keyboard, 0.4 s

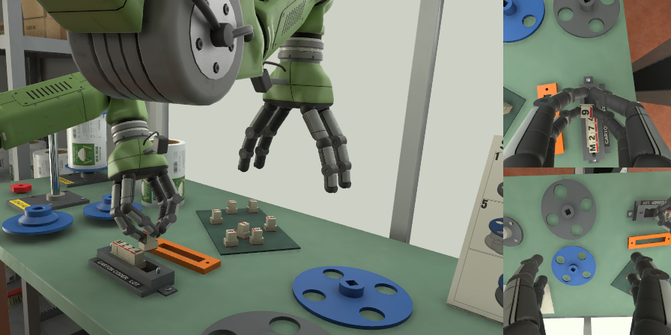R 63 122 566, 0 100 0, -76 0 65, 126, tips 18 -74 147, 18 74 147, -18 74 147, -18 -74 147. L -148 247 631, 30 90 -31, -71 0 -70, 0, tips 18 9 143, 18 -6 142, -18 -15 146, -18 14 146. Base. Camera 335, 1 21 98, 100 -5 0

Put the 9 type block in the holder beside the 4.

L> a3 f3 s5 q4
